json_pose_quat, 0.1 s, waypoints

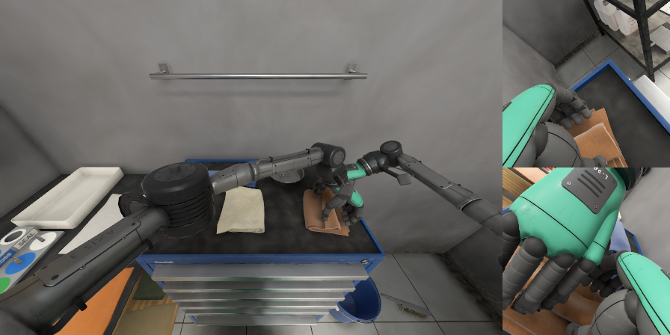R 495 -263 152, -7 27 -96, 6 96 27, 50, tips 15 14 124, 21 79 125, 4 80 125, -13 79 122, -27 82 109. L 401 -255 154, -7 15 -99, 8 99 14, 50, tips 15 -14 124, 21 -80 125, 4 -79 125, -13 -80 121, -28 -82 109. Base. Head 0 36. Camera 100 0 581, 79 0 -61, 0 -100 0
{"right": {"position": [0.495, -0.263, 0.152], "rotation": [0.038, -0.027, -0.990, -0.137], "gripper": 0.050, "thumb": [0.015, 0.014, 0.124], "index": [0.021, 0.079, 0.125], "middle": [0.004, 0.080, 0.125], "ring": [-0.013, 0.079, 0.122], "little": [-0.027, 0.082, 0.109]}, "left": {"position": [0.401, -0.255, 0.154], "rotation": [0.037, -0.037, -0.996, -0.073], "gripper": 0.050, "thumb": [0.015, -0.014, 0.124], "index": [0.021, -0.080, 0.125], "middle": [0.004, -0.079, 0.125], "ring": [-0.013, -0.080, 0.121], "little": [-0.028, -0.082, 0.109]}, "base": [0.000, 0.000, 0.000], "head": [-0.001, 0.629]}

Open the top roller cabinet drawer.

{"right": {"position": [0.494, -0.265, 0.152], "rotation": [0.041, -0.027, -0.990, -0.130], "middle": [0.004, 0.079, 0.125], "little": [-0.028, 0.081, 0.110]}, "left": {"position": [0.400, -0.257, 0.154], "rotation": [0.038, -0.038, -0.996, -0.074], "gripper": 0.051, "index": [0.021, -0.081, 0.125], "ring": [-0.012, -0.079, 0.122], "little": [-0.028, -0.081, 0.109]}, "base": [-0.001, 0.000, 0.000], "head": [-0.003, 0.629]}
